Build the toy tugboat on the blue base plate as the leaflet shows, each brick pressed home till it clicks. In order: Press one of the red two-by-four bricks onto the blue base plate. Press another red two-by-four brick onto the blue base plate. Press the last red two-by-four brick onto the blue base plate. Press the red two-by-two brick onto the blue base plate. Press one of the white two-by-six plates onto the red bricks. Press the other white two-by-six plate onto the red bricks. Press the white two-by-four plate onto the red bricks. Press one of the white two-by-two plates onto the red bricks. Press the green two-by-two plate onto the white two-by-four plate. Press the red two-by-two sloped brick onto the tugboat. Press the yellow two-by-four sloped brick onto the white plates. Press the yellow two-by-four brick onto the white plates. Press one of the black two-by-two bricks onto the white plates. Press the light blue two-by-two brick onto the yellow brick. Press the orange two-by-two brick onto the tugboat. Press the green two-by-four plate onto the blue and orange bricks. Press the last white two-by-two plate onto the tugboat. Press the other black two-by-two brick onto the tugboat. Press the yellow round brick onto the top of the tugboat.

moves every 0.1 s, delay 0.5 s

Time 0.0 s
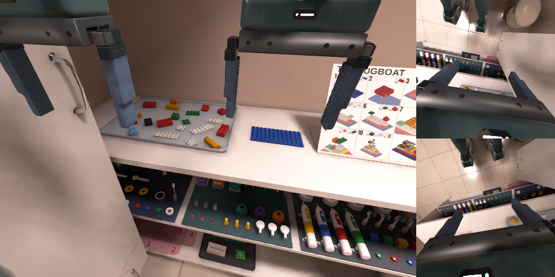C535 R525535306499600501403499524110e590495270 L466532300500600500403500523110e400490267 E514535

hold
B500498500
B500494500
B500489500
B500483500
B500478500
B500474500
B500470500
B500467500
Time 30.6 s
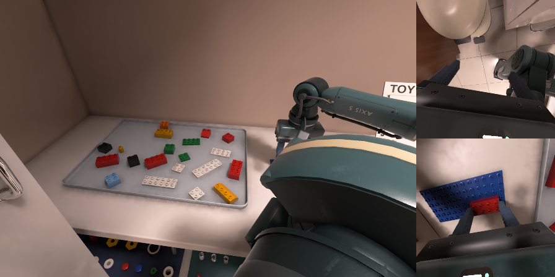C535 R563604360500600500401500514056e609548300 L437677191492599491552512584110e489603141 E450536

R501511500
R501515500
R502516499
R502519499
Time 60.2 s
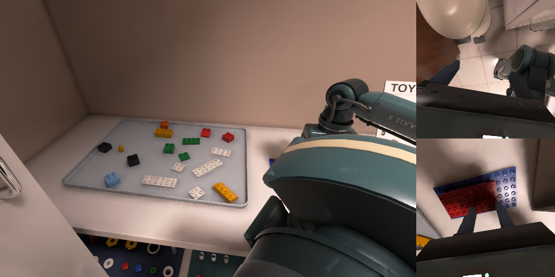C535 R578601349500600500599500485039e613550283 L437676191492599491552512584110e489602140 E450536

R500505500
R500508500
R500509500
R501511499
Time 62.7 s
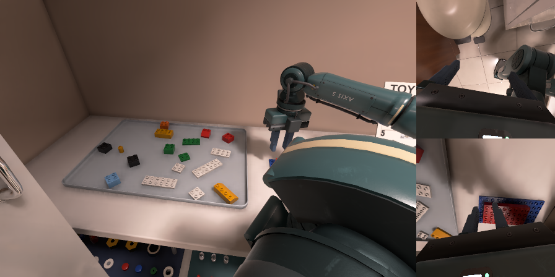C535 R554597368500600499598500520030e604548312 L437677191492599491552512584110e489602141 E450536

R465505528500484500500
R471506524501486500500
R483504514501492500500
hold
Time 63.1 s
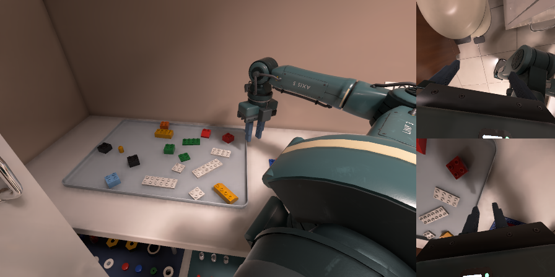C535 R537597382500600499589500546030e591547330 L437677191492599491552512584110e489602141 E450536

hold
hold
R501506500
R501511500500499501500
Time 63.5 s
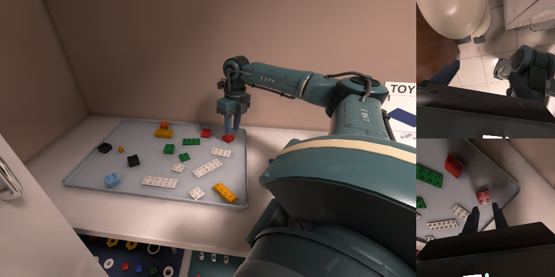C535 R523599393500600499577500564030e576546342 L437677191492599491552512584110e489602141 E450536

R501513500
R501511500
R500507500
R500504500
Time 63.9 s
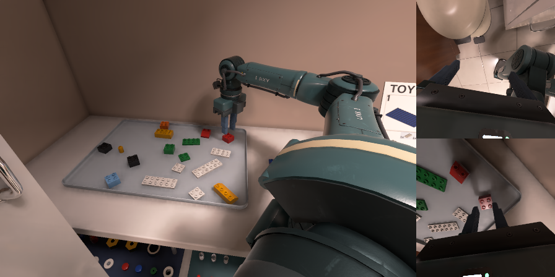C535 R520599395500600500574500568030e574546343 L437677191492599491552512584110e489602141 E450536

hold
hold
R500500500500500499483
hold
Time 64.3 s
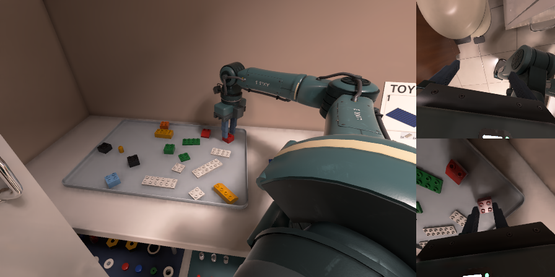C535 R520604395500600500573500568030e574547343 L437677191492599491552512584110e489602141 E450536

R500501500500500500500
hold
hold
hold
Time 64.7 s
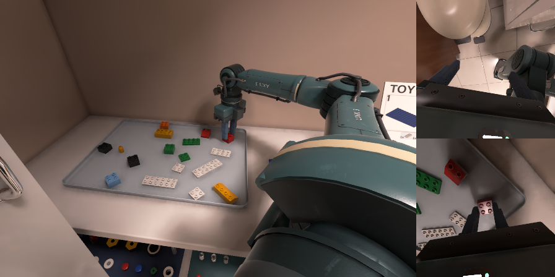C535 R520605395500600500573500568030e575547343 L437677191492599491552512584110e489603141 E450536

R500493500
R502485499500499500500
R513478492500496500500
R526478484500493500500
R536483477500491500500
